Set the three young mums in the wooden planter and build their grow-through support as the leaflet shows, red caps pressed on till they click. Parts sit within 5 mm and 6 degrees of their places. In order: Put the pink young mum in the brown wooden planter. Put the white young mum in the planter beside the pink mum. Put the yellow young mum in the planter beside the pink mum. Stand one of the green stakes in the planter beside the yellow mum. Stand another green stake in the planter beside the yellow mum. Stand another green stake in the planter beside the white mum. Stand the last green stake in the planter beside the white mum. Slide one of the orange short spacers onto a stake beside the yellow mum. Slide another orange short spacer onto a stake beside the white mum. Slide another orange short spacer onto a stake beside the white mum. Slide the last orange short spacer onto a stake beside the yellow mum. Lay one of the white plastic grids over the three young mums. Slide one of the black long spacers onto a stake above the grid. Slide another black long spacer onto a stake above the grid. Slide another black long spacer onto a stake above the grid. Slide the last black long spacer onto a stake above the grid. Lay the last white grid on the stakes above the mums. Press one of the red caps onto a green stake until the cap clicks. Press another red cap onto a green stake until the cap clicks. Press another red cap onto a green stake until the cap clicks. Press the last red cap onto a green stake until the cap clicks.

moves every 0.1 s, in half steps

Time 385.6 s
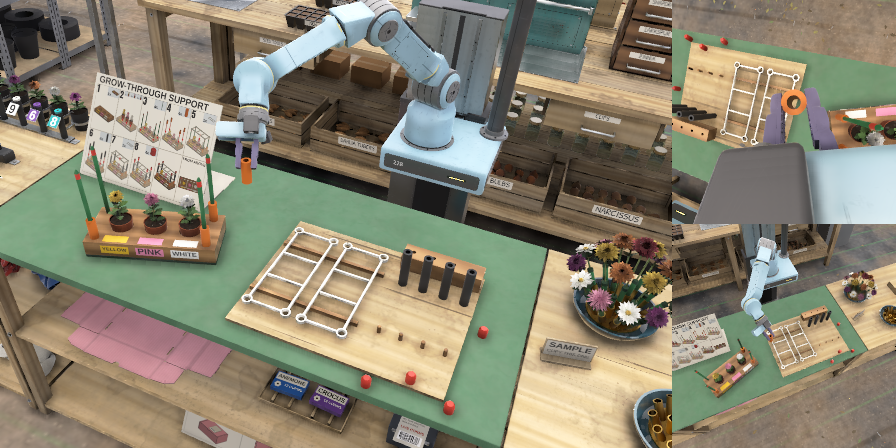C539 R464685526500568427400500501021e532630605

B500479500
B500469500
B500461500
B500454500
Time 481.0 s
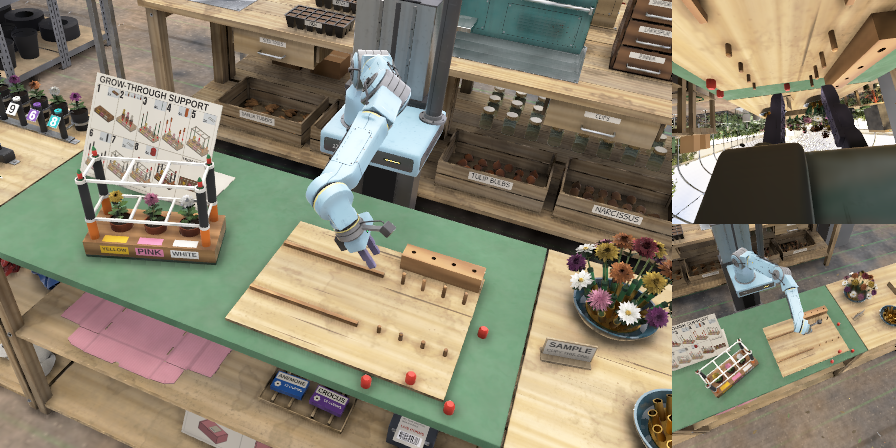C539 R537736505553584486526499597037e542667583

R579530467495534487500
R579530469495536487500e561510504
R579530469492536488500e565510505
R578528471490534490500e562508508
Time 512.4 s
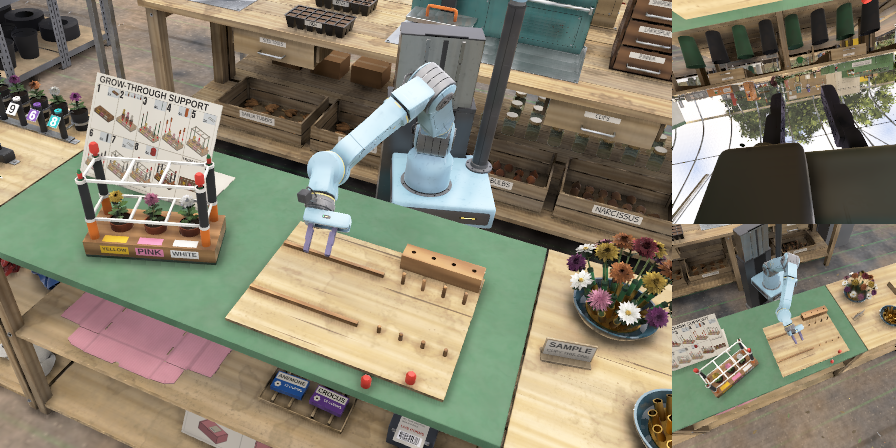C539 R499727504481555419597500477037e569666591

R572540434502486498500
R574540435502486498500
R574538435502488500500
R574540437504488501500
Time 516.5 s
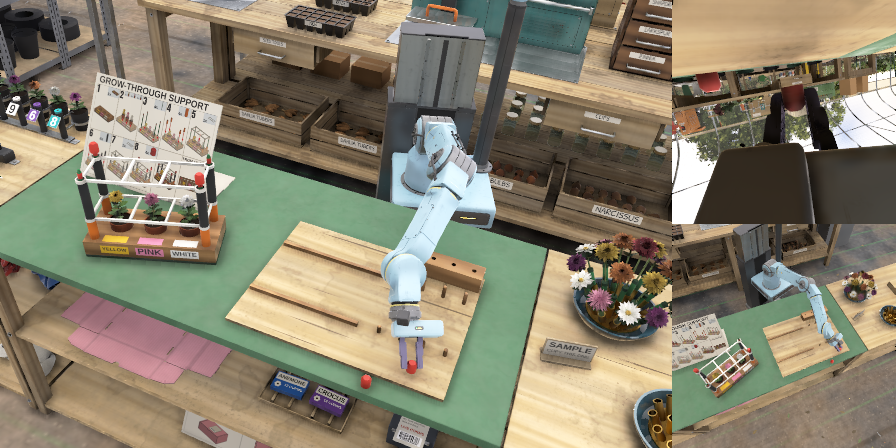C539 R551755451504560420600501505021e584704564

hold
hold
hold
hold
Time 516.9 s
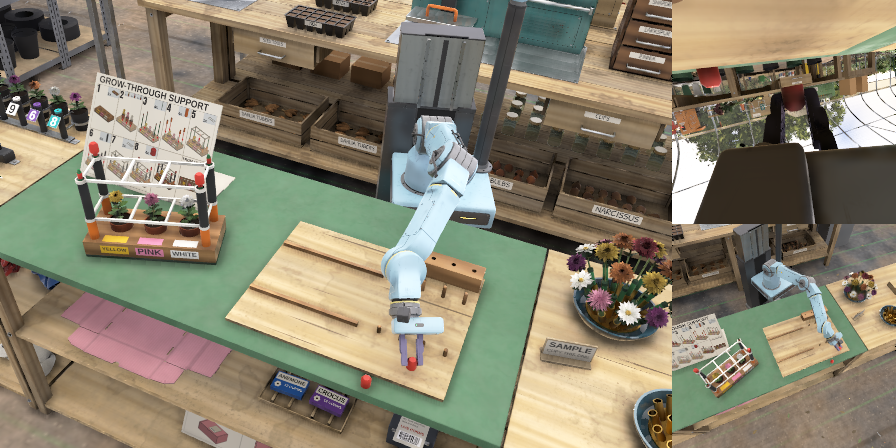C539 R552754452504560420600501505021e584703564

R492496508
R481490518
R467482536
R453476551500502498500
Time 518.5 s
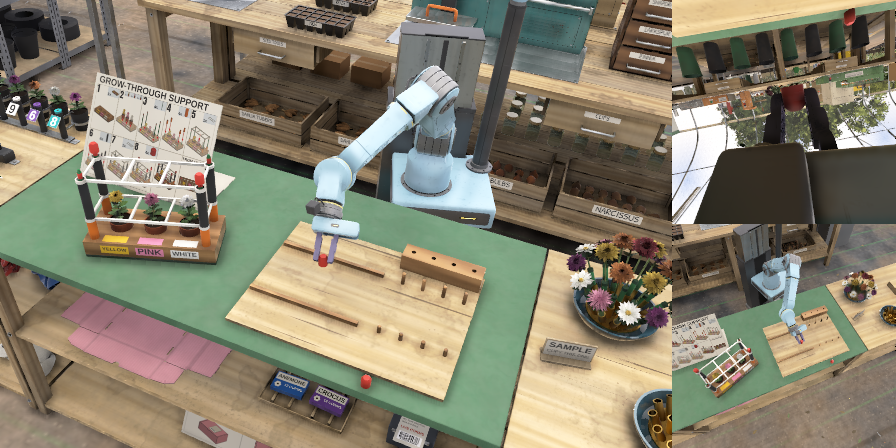C539 R501729505483560422598500479021e570666590

R430466572500512500500
R430464572500512500500
R428466574500514500500
R430466572500514500500
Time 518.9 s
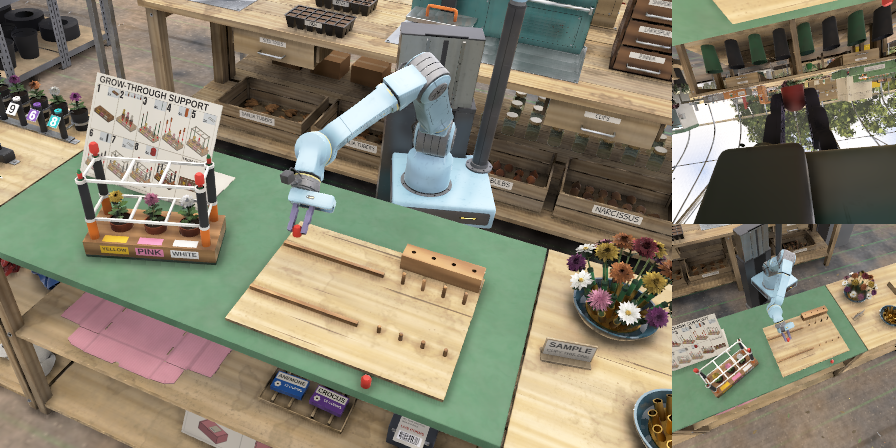C539 R486721521475560424595500469021e565661597

R430464572500512500500
R430466572500512500500
R428466574500512500500
R430464574500512500500e477496519
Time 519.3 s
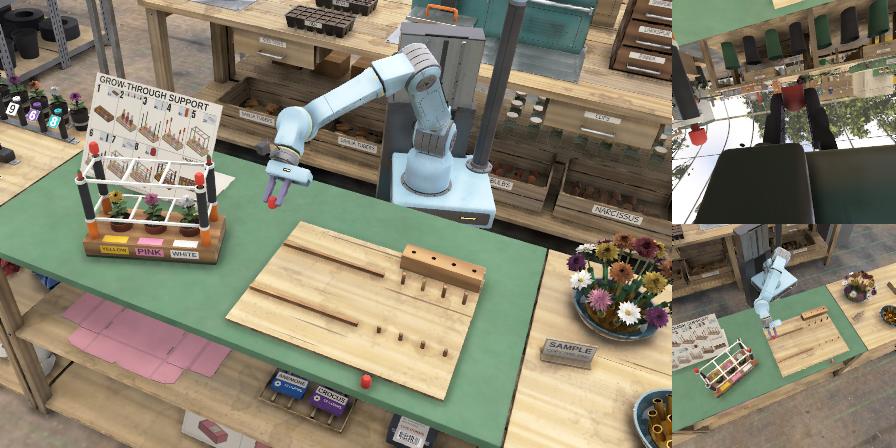C539 R470713537469560426592500461021e560658603

R430466574500512500500
R430466572500512500500
R428464574500514500500
R430466574500514500500
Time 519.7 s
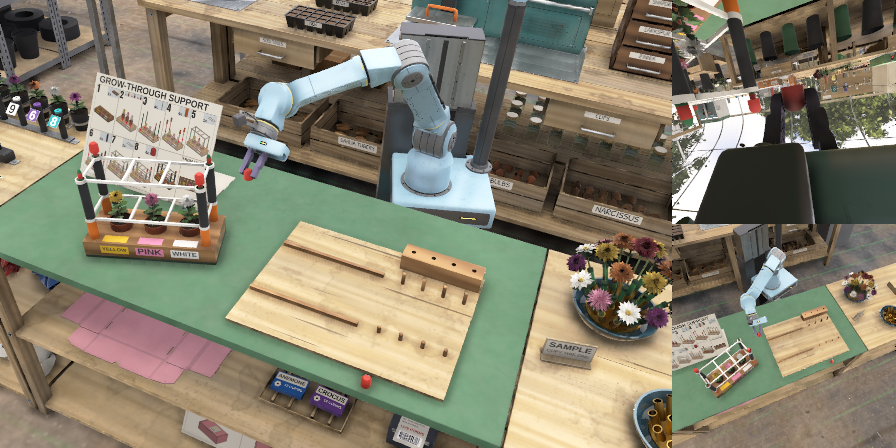C539 R455706554462560430588500452021e554658608

R430466572500512500500
R430466572500510500500
R437468568500508500500
R445472559500506500500
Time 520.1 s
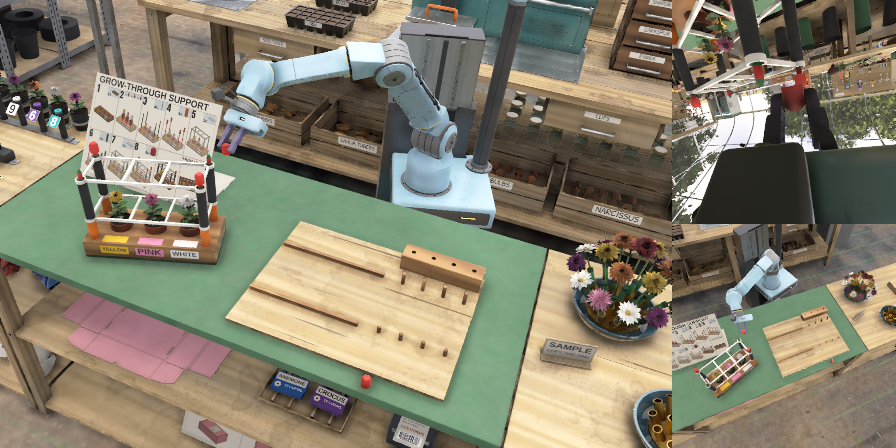C539 R441698569457560433584500446021e545659612

R460480542
R474488525
R489494512
R497498503
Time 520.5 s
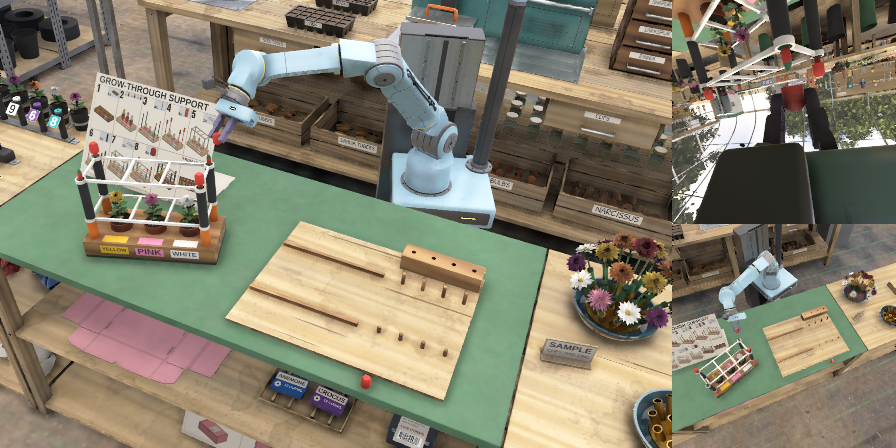C539 R436696574457560433584500445021e540661615

hold
hold
hold
R494504490
R486508480
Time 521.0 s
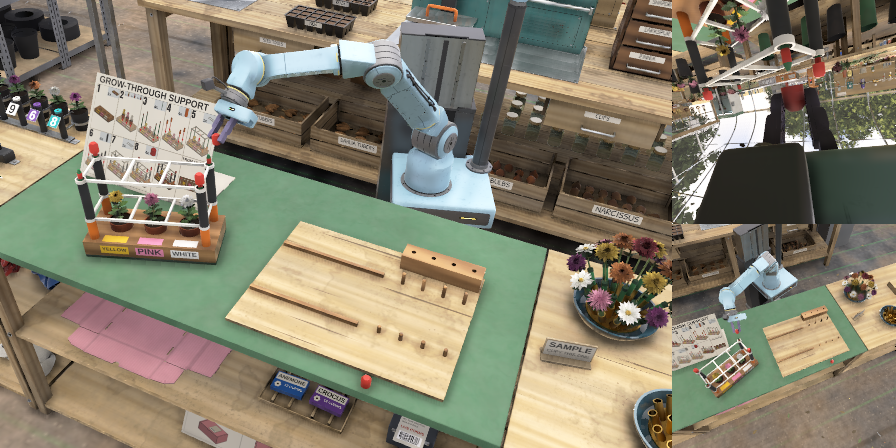C539 R435697573457560433584500445021e539662615

R478516472
R476520470500500502500
R484522480
R494524490
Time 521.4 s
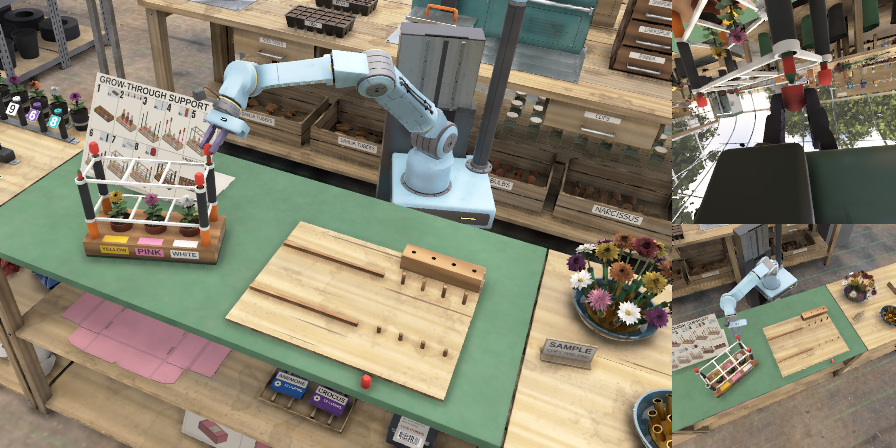C539 R431701568456560433584500445021e535667612

R498526498
R499526496
R498522498
R498520498
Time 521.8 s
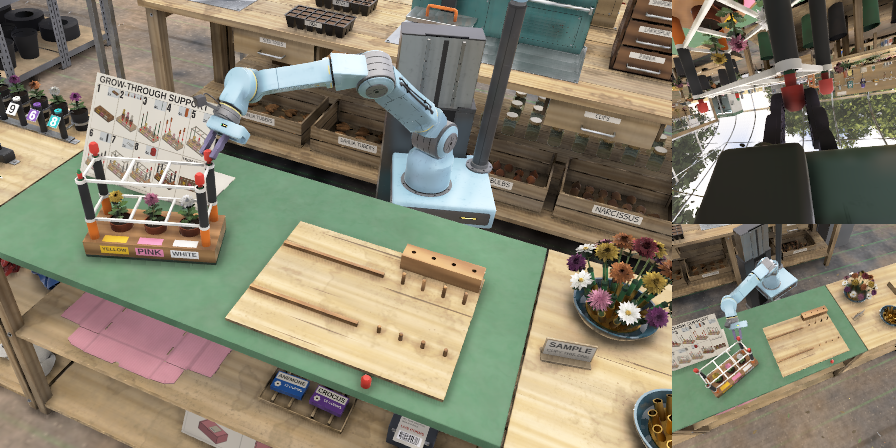C539 R431704567456559432584500445021e535667611

R497522497
R498520498
hold
hold
R498514498
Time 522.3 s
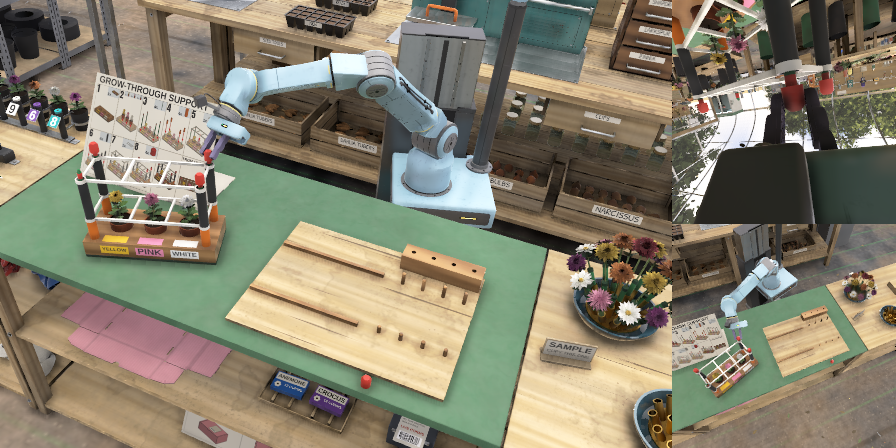C539 R431704567456559432584500445021e535667611

R498508500
R498504500
R498504500502500498510
R500504500502500500509
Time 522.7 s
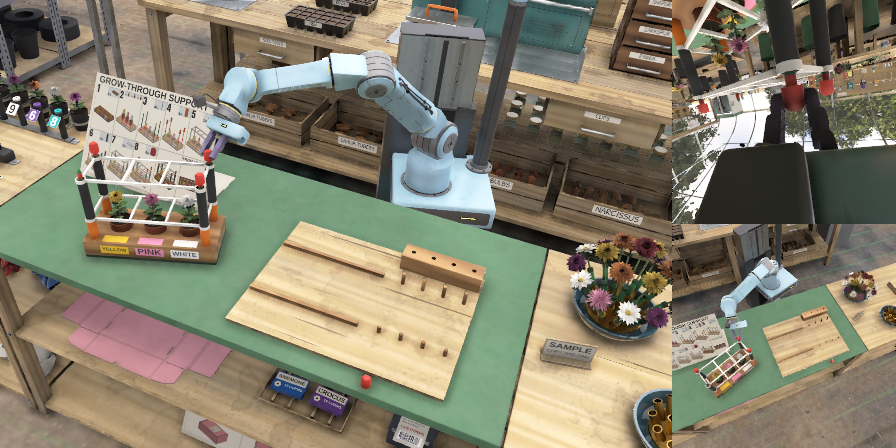C539 R431705567456560433584500445024e535667611

hold
hold
R500496502
R502492509
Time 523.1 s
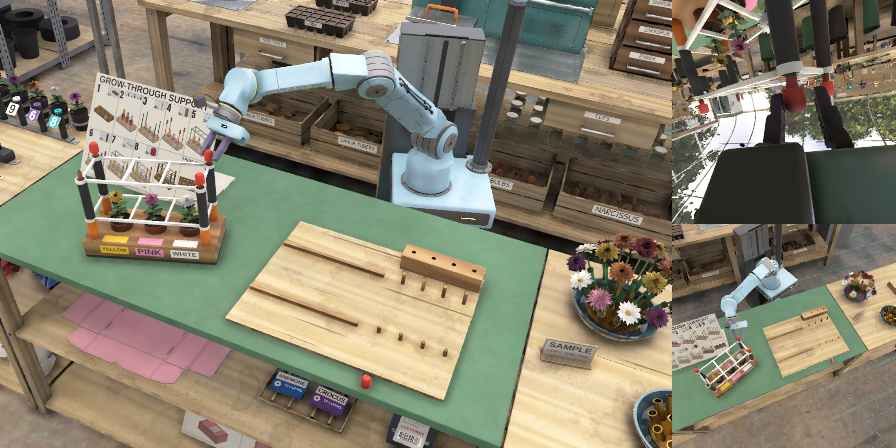C539 R431705568456560433584501446030e535667611

R506484520
R518474531
R529468533
R541476518
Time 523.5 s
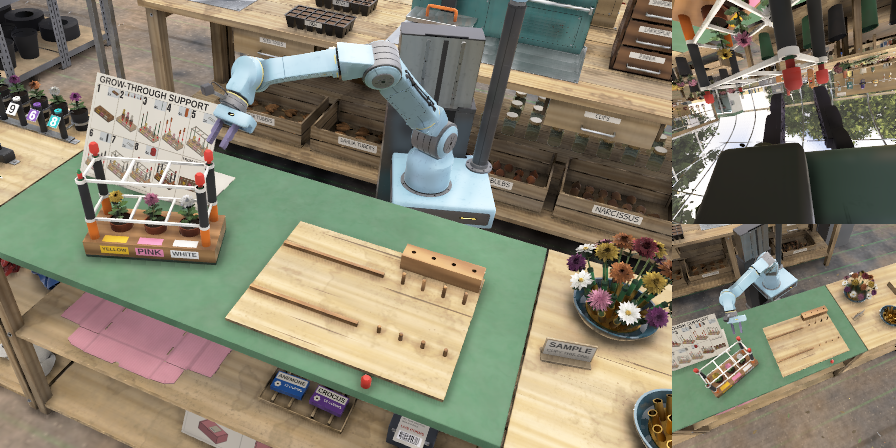C539 R436699574456560433584501445030e539662615

R549492493500498500500
R560510462500496500500
R567524441500494500507
R568534425500492500500e543492473
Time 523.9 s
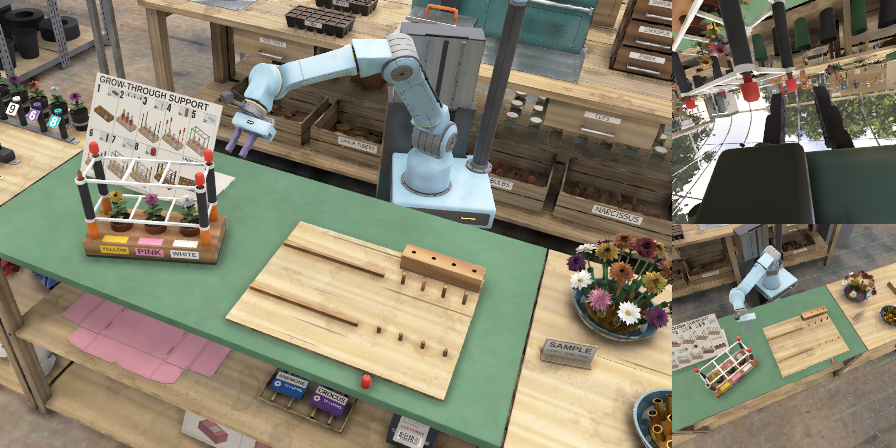C539 R449702564458559431586501449032e549657614

R565536421498490500500e536500469
R561540420498490500500
R559542419500490500500
R559542419500490500500
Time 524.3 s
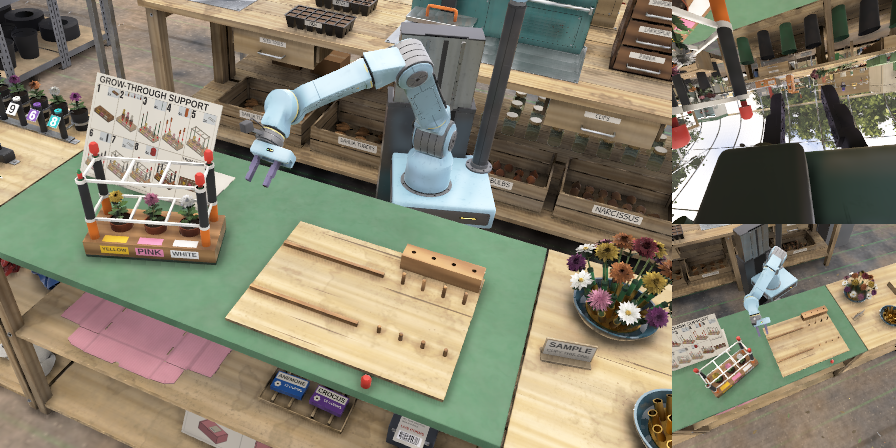C539 R463710547463559428589501455037e556657607

R559540419498490500500
R559540419498490502500
R559540419498490502500
R559540419498490500500
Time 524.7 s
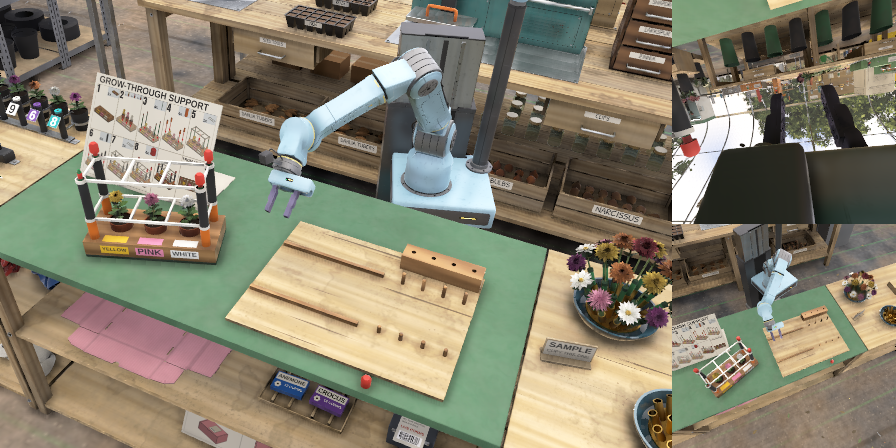C539 R476719529469558424592500462037e560660601

R559540419498490500500
R559540419500490500500
R559540419500490500500
R559540419498490502500
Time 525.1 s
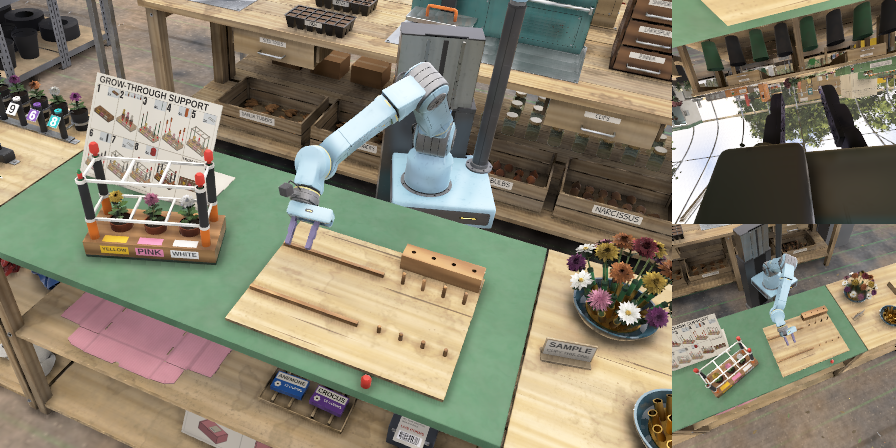C539 R488728511474557422595500469037e564665593

R559540419498490502500
R559538419498490500500
R559540419498490500500
R559540421498490500500
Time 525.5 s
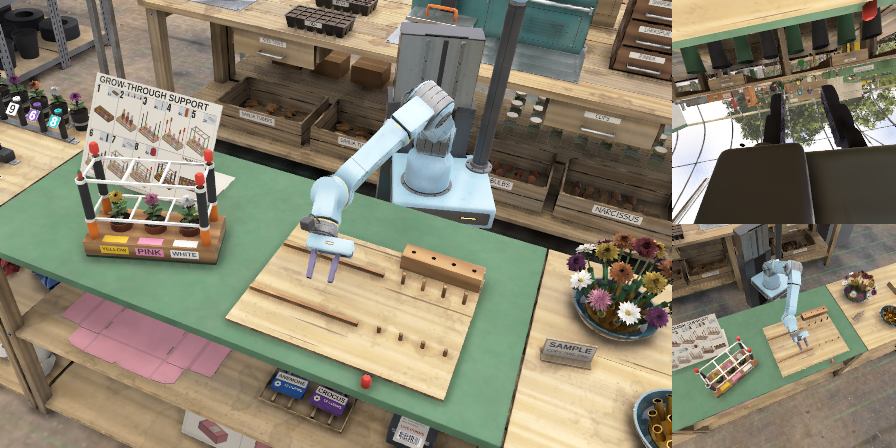C539 R501737493480556420597500476037e568673584

R561540422498490500500
R561540422498490502500e522550458
R563540420498490502500
R563540422498490500500
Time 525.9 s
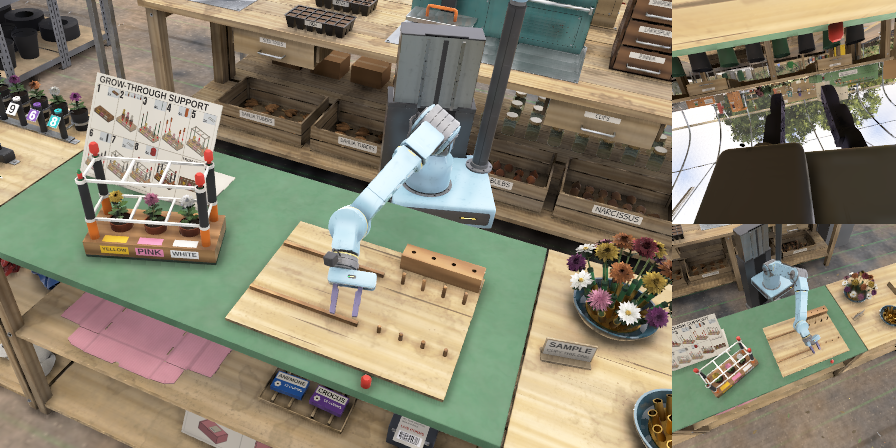C539 R515746476486555418599500484037e572684575

R560538426500492500500
R557536429500494500500
R554532436
R537524455498498500500
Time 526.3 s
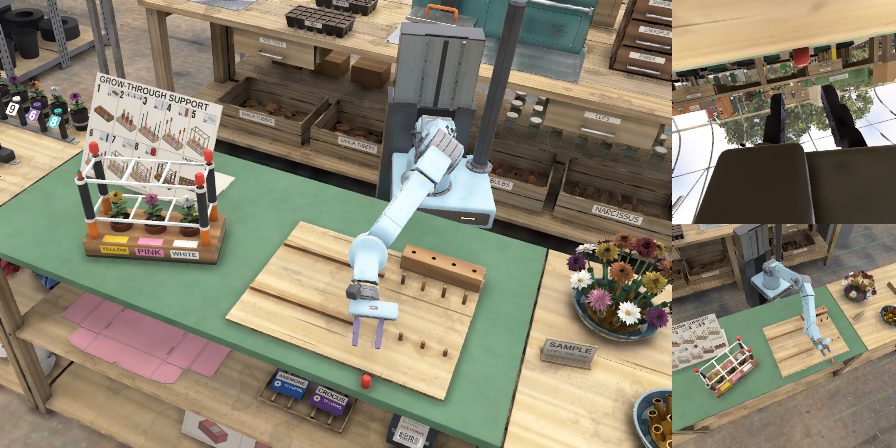C539 R527753461489555417599500487037e575696568

R523514472
R509504486
R503502495
hold
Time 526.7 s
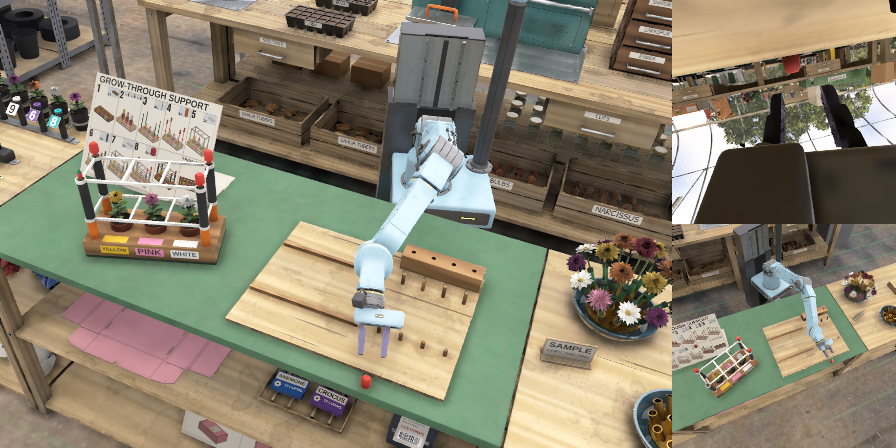C539 R529755458490554417599500488037e576700566

hold
hold
R499506494
R497512485
R494524472502500502500
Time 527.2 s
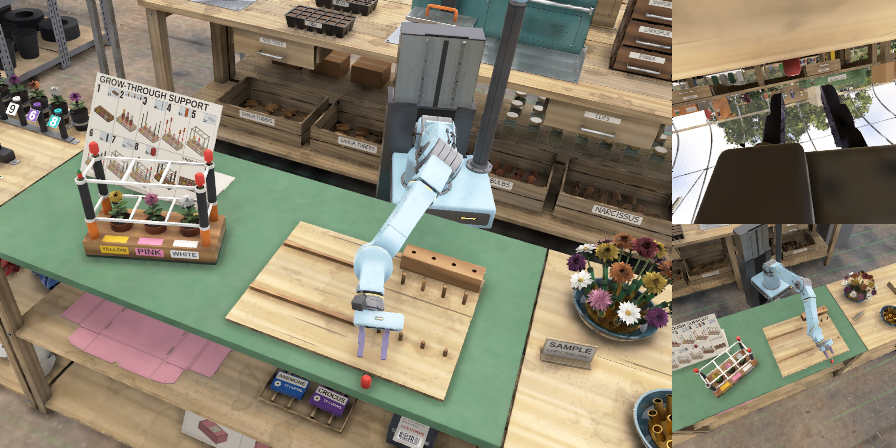C539 R529756457490554417599500488037e575703565

R492528463
R494532464
R496526472
R503516480
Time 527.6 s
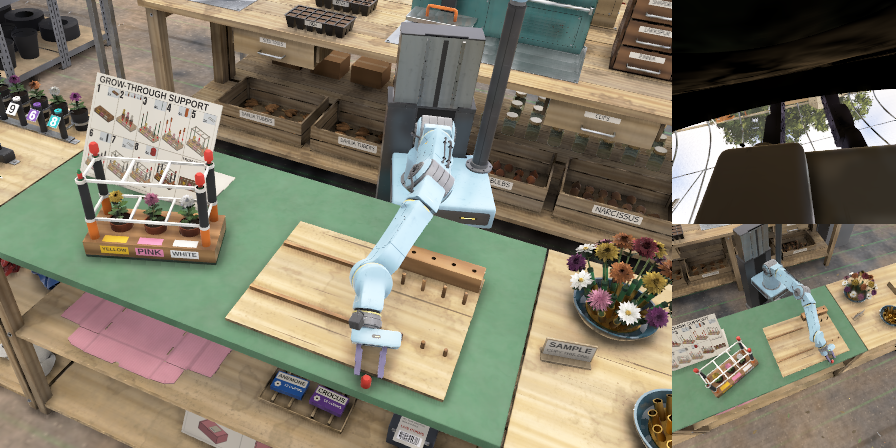C539 R527762450489555417599501488037e572716562

R505510487
R504504493
hold
hold
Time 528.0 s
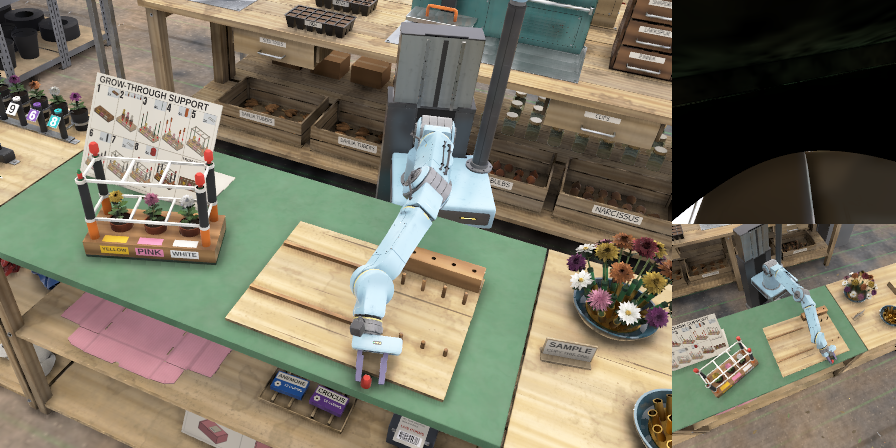C539 R528763448489555417599501488037e571720561

R500500500500500500463
R500500500
hold
hold
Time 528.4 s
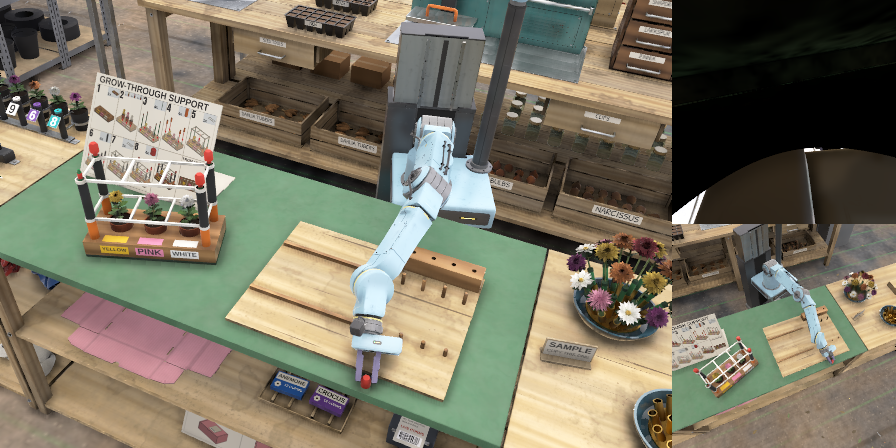C539 R528763448489555417599501488021e571720561

hold
hold
R500498500
R500492502
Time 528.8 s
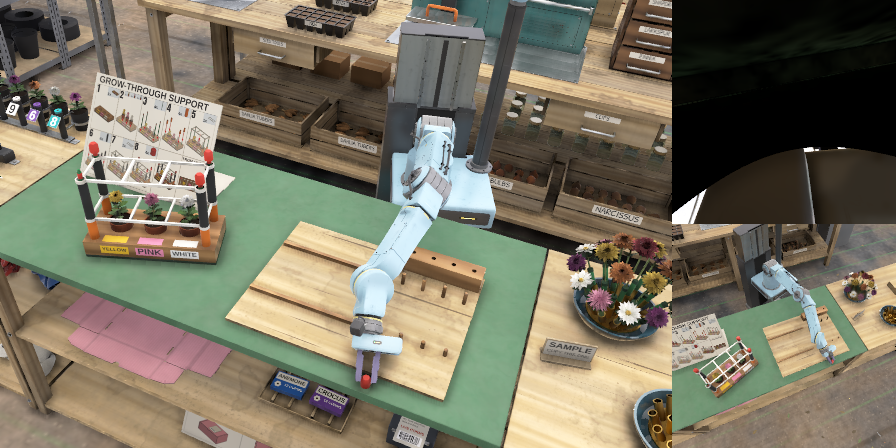C539 R528763448489555417599501488020e571720561

R501484504
R502472509
R503464513
R501470513
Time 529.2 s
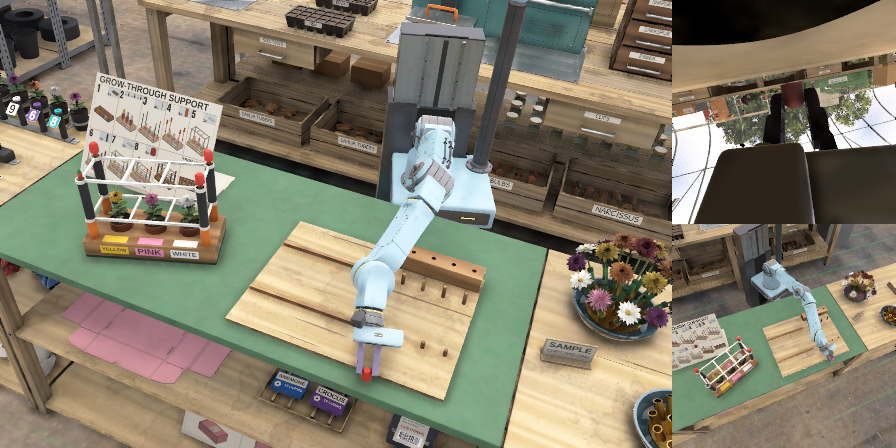C539 R528758450489554417599501488020e573714562

R502482509
hold
R500496502
hold
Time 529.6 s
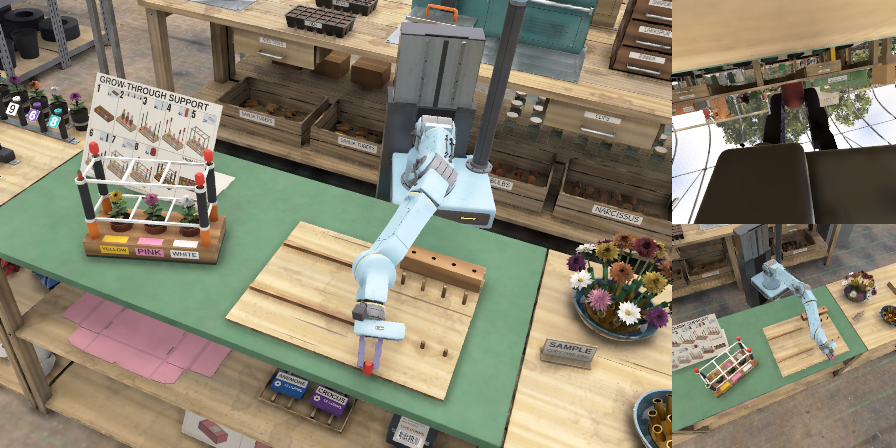C539 R529755451489555417599501488020e573711563

hold
R501490504
R504478509
R508454518500502500500
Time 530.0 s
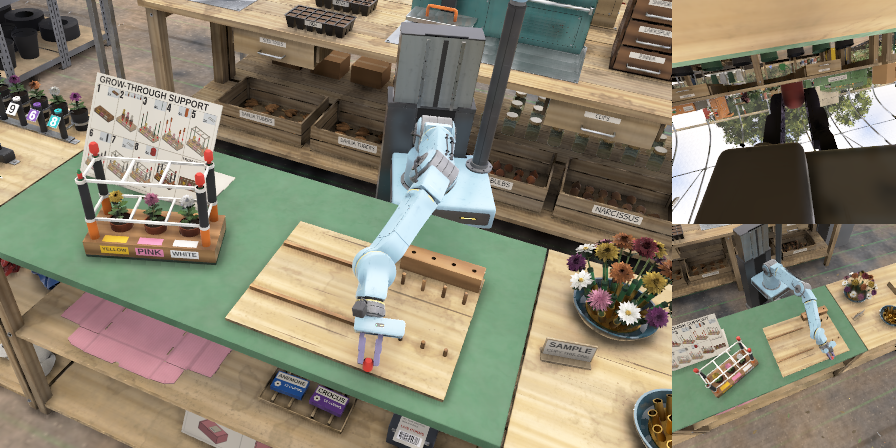C539 R529753452489554417599501488020e574708564

R510436527500506500500e535438516
R514418536500508500500e544426522
R515410540502508498500e545424529
R513406542502510498500
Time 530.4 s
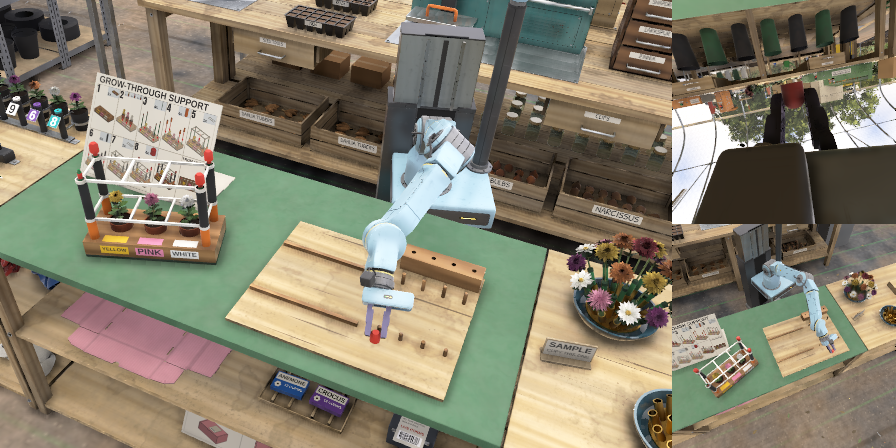C539 R532736459485555418599500483020e583693569

R513406540500510500500
R515406540500510500500
R515406540500510500500
R515406540502510500500
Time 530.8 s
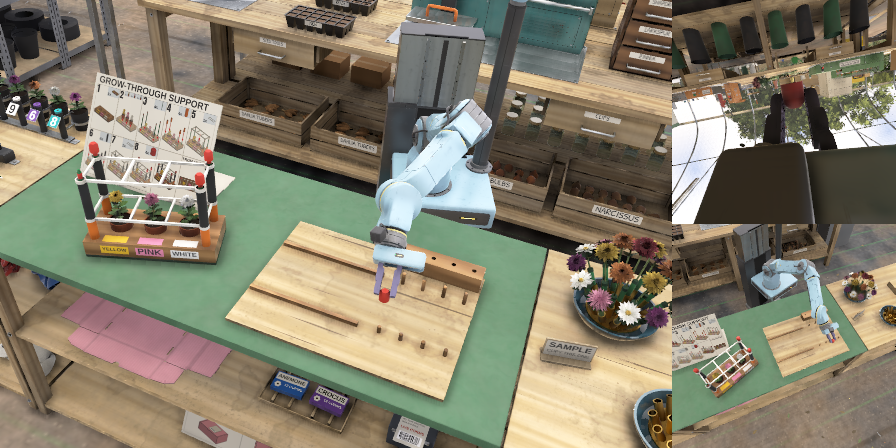C539 R535715468479555419597500476020e591678577

R514408538502508500500
R512414536500508500500
R509428531500506498500
R507448522500504500500
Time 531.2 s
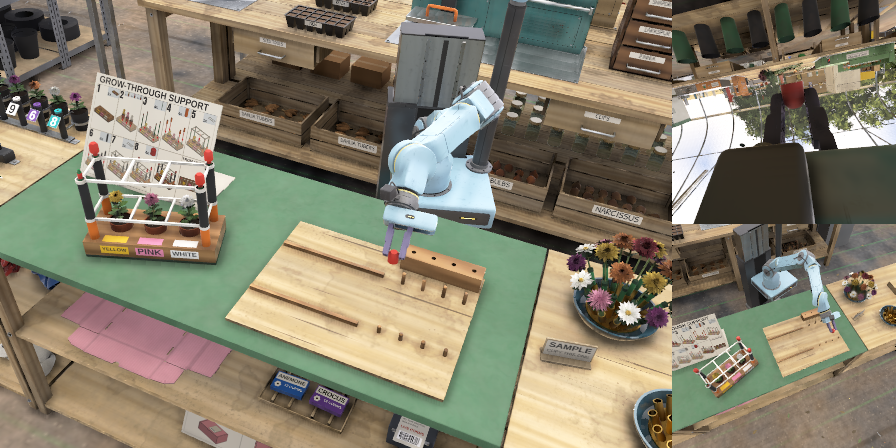C539 R538697476475555420595500470020e597670584

R505470513500502500500
R503488505
R502496500
hold
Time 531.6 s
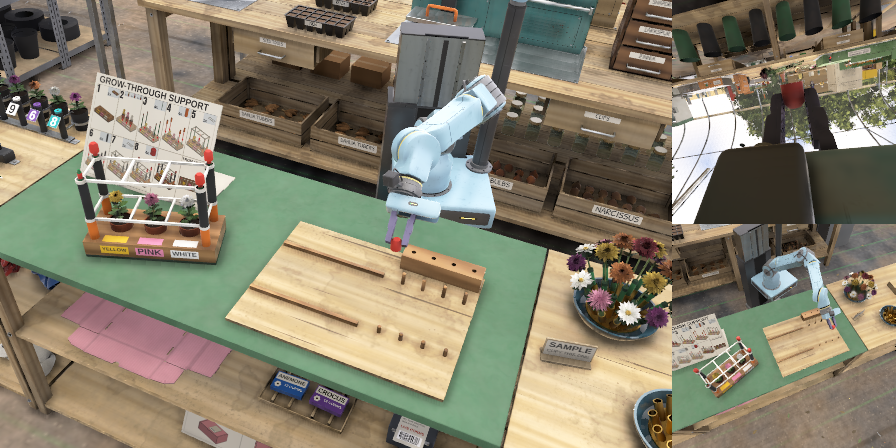C539 R538693478474555421595500469020e598668585

hold
hold
B498496498
B496489495
B494480492
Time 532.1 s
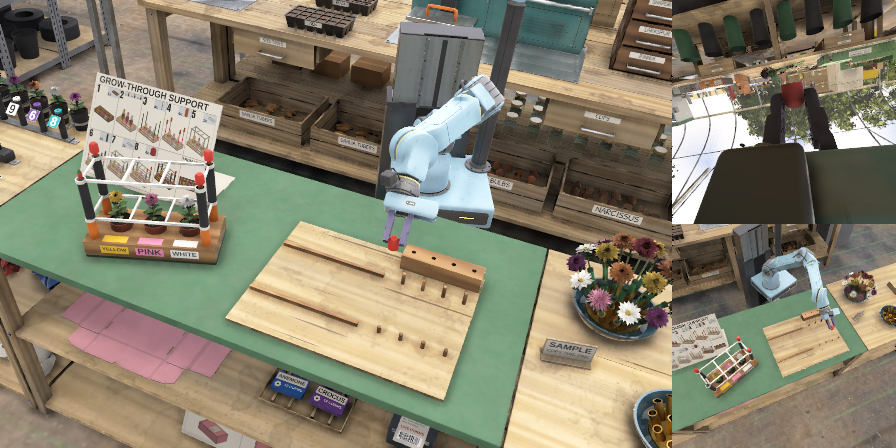C539 R535693479474555421595500469020e596668586

B491473489
B488466486
B487459483
B486453480
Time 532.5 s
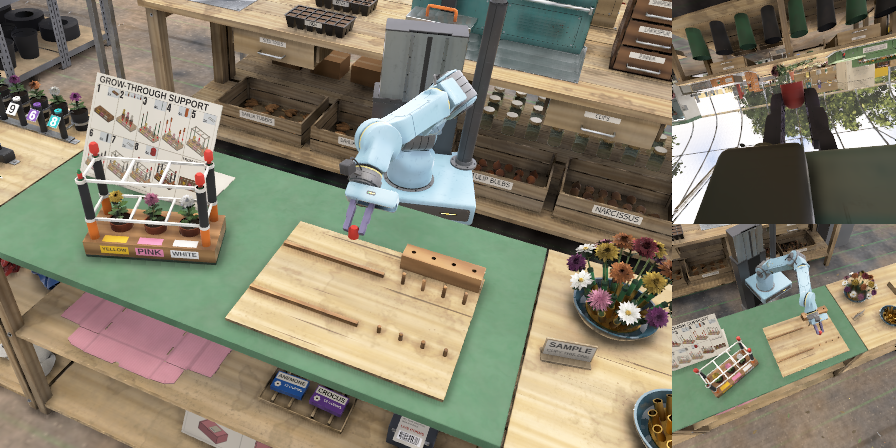C539 R514693487471555422594500465020e578668592

B484447477
B484443476
B485439475
B485435473
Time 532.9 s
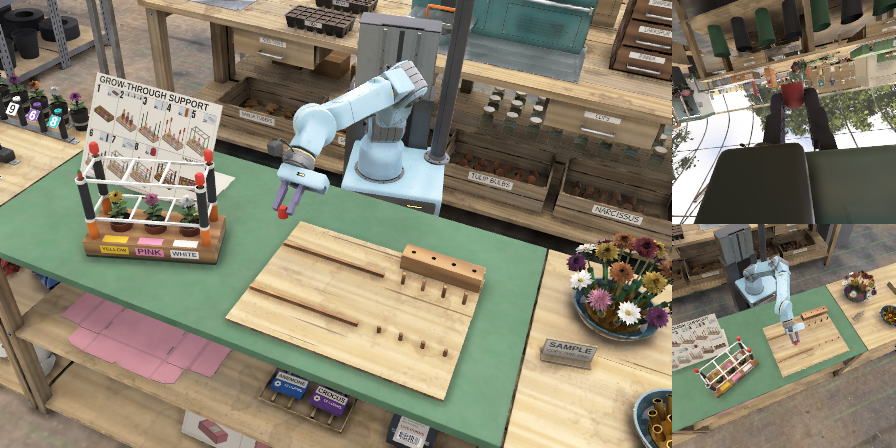C539 R476693502465555424591500458020e548668602

B485433472
B486432472
B488433473
B491434473
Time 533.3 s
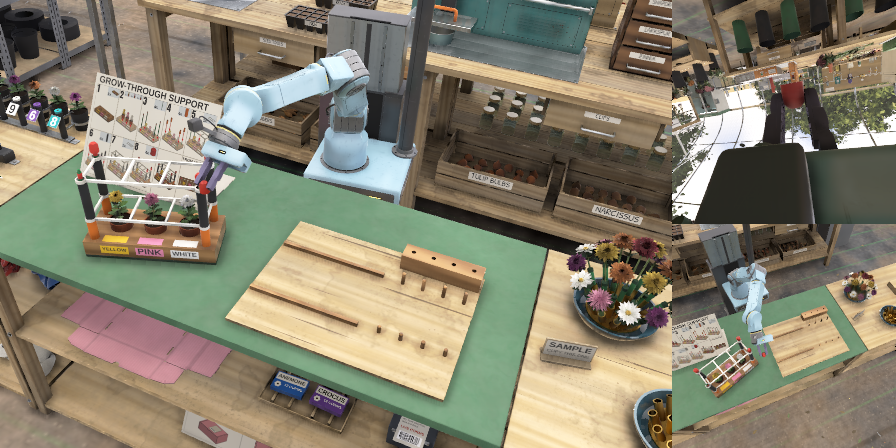C539 R432693521459555427587500451020e513668614

B492435474
B493439475
B495443477
B496449479
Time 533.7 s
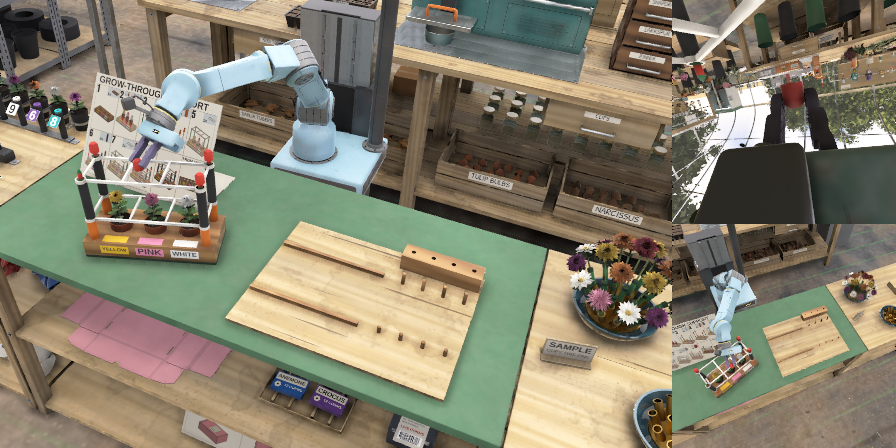C539 R394693539454555431583500444020e481668626

B497454481
B499461484
B500468487
B500476490
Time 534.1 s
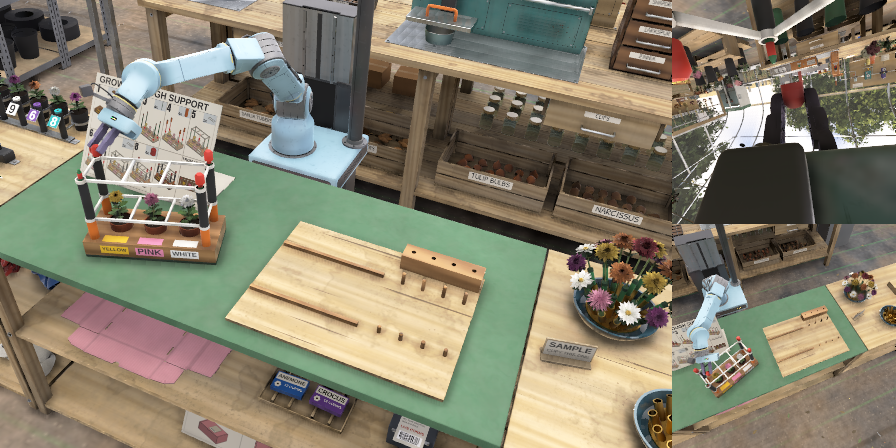C539 R369693552450555433580500440020e461668634

B500484494
B500493497
hold
hold
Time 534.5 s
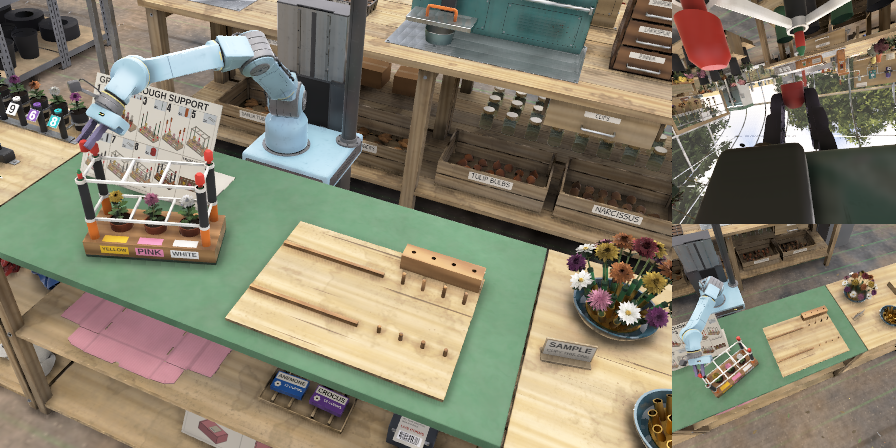C539 R363693555449555434579500439020e456668636

hold
hold
R498504491
R496510481
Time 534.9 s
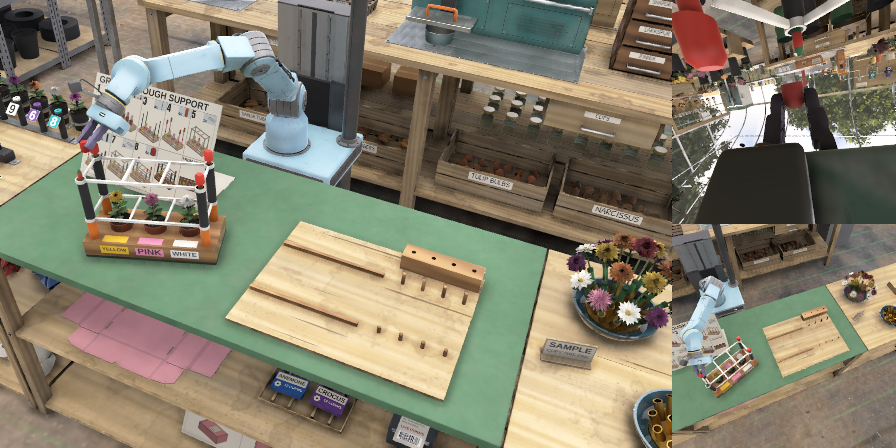C539 R363693554449555434579500439020e456669635

R491518469500500502500
R488520462
R490522465500498502500
R494522474
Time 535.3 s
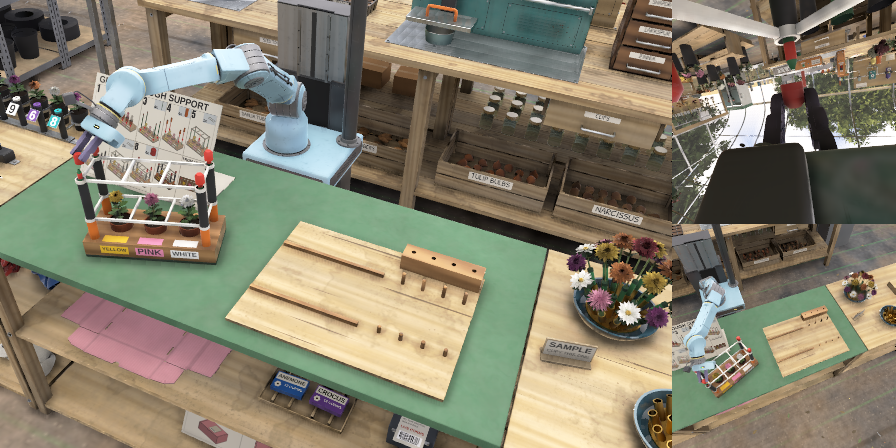C539 R361697547449555433580501440020e452675631

R497522487
R499524496
R498524500
R498522498
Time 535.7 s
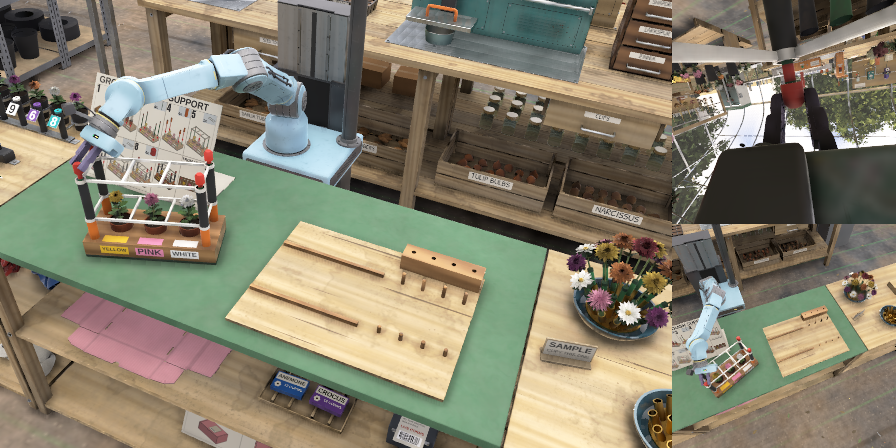C539 R361702545449554433580501440020e451677629

R498520498
R500518498500500500500
R498520498
hold
